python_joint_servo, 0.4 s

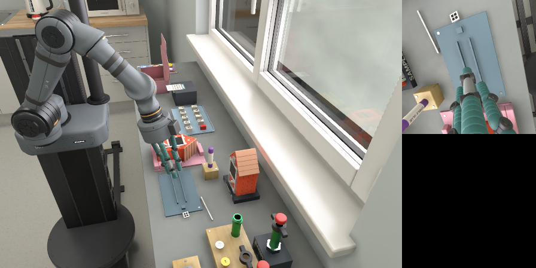R joints -8 -68 22 117 -21 31 54, 340 405 908, 16 24 -96, 44 -89 -15, 27. Torso joints 709. Camera 1037 318 1557, -79 20 -58, 24 97 1
arm.servo_j([-0.148, -1.181, 0.377, 2.035, -0.367, 0.534, 0.948])
arm.gripper.move(0.027)
torso.move(0.709)

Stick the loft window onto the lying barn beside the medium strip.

arm.servo_j([-0.064, -1.039, 0.553, 1.840, -0.130, 0.458, 0.308])
arm.gripper.move(0.030)
